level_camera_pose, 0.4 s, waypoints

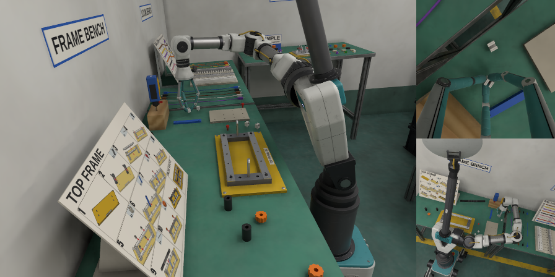R -131 487 1264, 0 100 0, 44 0 -90, 5, tips 0 -5 199, 10 6 199, -9 6 200. Base. Camera 510, -3 46 89, 100 7 0
R467622566500600500544500410005t500500500i500500500m500500500 B500500500

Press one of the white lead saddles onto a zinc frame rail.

R470612561500600500551500414000t500506497i491495497m509495497
